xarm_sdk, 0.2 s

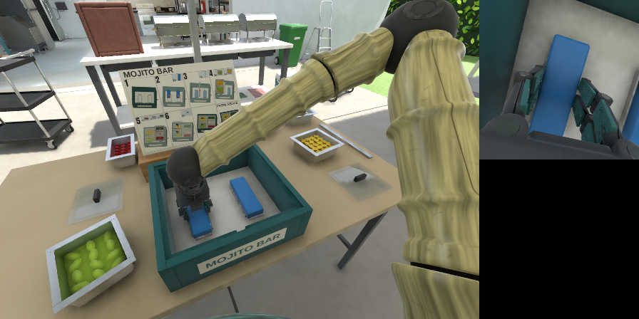R 531 70 38, 28 7 -96, 25 -97 0, 56. Base. Head -8 39. Camera 135 -12 537, 77 -11 -63, -14 -99 0
arm.set_servo_cartesian([531.3, 70.4, 37.8, 179.8, -17.0, 14.6])
arm.set_gripper_position(422)
base.move(0.0, 0.0, 0.0)
head.move(-8.0, 39.0)

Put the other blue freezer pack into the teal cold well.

arm.set_servo_cartesian([532.4, 71.1, 35.7, 180.0, -16.5, 14.5])
arm.set_gripper_position(347)
head.move(-7.9, 39.0)
